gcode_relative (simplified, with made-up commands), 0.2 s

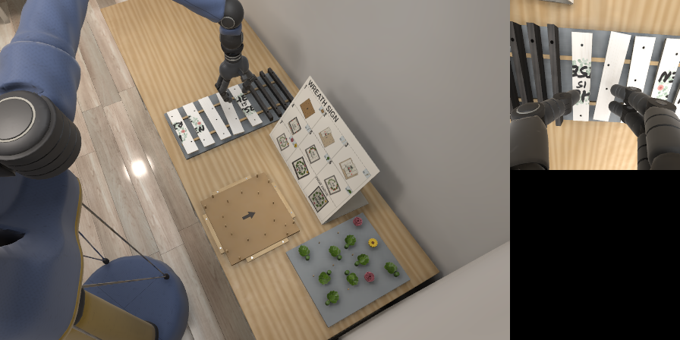R 630 -616 114, 0 0 -100, -37 93 0, 48, tips 0 -36 177, 15 35 178, -15 35 178. Base. Camera -342 -615 1187, 50 -3 -87, -9 -100 -2

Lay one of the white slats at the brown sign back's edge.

G91 G1 X2.6 Y13.0 Z-10.5 A0.1 B0.1 C-2.0 S49.0
